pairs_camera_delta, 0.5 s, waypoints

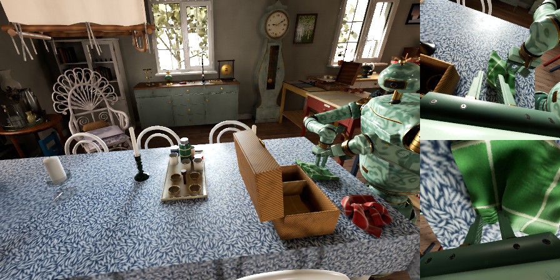R 645 147 1160, 2 90 44, -98 10 -15, 31. L 555 65 939, -16 25 95, 97 -13 20, 28. Base. Camera 683, -3 -90 -44

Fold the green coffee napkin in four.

R: position x=+0 y=+4 z=+2 | L: position x=+0 y=+0 z=-1 | base forward=+0 left=+0 turn_left=+0.0
